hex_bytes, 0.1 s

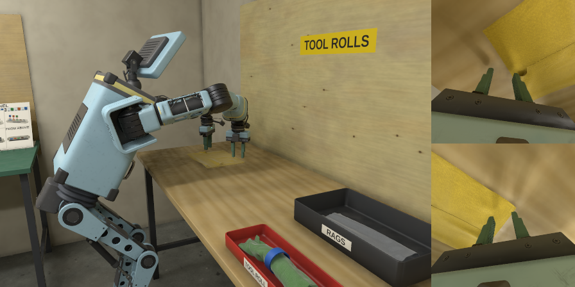R 99 461 1634, -1 100 1, 93 1 -37, 37. L -54 471 1860, 0 100 0, -38 0 -92, 42. Base. Camera 501, -1 24 97, 100 2 0

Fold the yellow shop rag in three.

80E803810800800800AAF86E7E37FC8008008009EB800800800
